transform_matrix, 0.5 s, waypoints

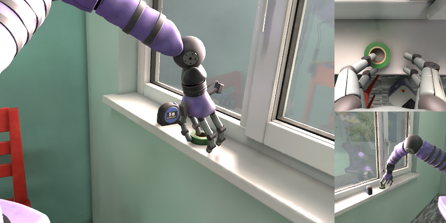R 551 -335 22, 22 -21 -95, -69 -73 0, 61, tips 18 -39 147, 18 38 147, -18 39 147, -18 -39 146. Camera -233 -329 379, 93 11 -34, 14 -99 5
matrix: 0.691 -0.688 0.222 0.551 -0.655 -0.725 -0.213 -0.335 0.307 0.002 -0.952 0.022; gripper: 0.061; thumb: 0.018 -0.039 0.147; index: 0.018 0.038 0.147; middle: -0.018 0.039 0.147; ring: -0.018 -0.039 0.146

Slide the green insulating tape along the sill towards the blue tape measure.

matrix: 0.690 -0.688 0.223 0.546 -0.655 -0.725 -0.212 -0.335 0.308 0.000 -0.952 0.042; gripper: 0.079; thumb: 0.018 -0.050 0.147; index: 0.018 0.050 0.147; middle: -0.018 0.050 0.147; ring: -0.018 -0.050 0.147
